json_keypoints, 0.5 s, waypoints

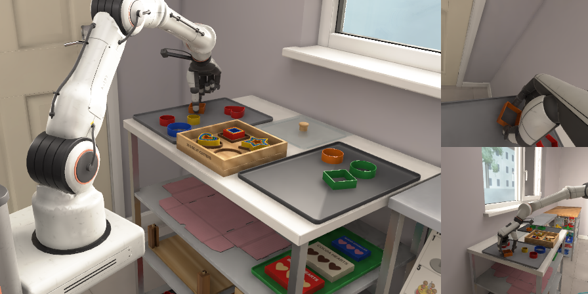R 757 239 882, 1 1 -100, 83 56 2, 31, tips 21 30 177, 22 103 178, 9 62 105, -14 57 93, -31 56 84. Base. Camera -435 -804 1391, 72 57 -39, 63 -78 3
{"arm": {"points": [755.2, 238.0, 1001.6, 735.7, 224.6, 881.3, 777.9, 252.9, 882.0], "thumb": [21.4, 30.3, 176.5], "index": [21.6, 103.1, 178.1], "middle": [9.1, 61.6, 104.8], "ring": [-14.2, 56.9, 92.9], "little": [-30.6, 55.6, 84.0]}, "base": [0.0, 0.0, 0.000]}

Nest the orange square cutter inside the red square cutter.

{"arm": {"points": [754.8, 236.9, 1043.0, 741.6, 227.7, 922.8, 770.2, 246.9, 923.1], "thumb": [21.8, 37.3, 175.4], "index": [22.6, 95.0, 177.0], "middle": [9.1, 61.9, 95.6], "ring": [-13.7, 57.8, 84.6], "little": [-28.9, 56.9, 77.6]}, "base": [0.3, 0.0, 0.000]}
